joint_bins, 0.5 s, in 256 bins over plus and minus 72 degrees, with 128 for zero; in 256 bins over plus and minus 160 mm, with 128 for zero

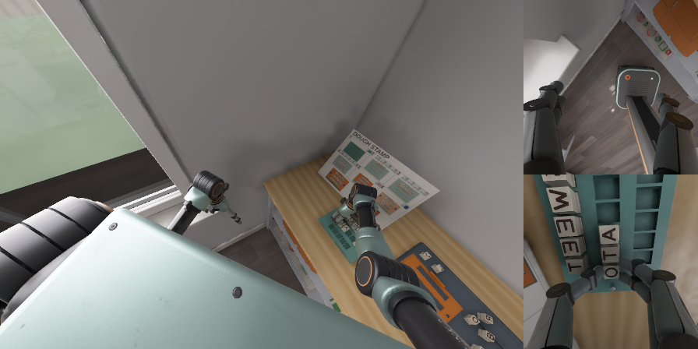R joints 31 -5 44 -3 -76 -137, 557 -190 40, -2 1 -100, -77 63 2, 17, tips 0 -17 145, 12 18 146, -12 18 146. L joints -17 17 122 17 -104 100, 322 291 154, 0 0 -100, 0 -100 0, 126, tips 0 75 145, 12 -74 147, -12 -74 147. Torso joints 892. Base. Camera 120 29 844, 54 23 -81, 39 -92 0

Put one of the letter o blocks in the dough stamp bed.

128 128 128 128 128 128 51 128 118 130 128 138 130 128 137 130 128 128 128 128 128 128 255 128 128 128 128 128 128 128 128 128 128 128 128 128
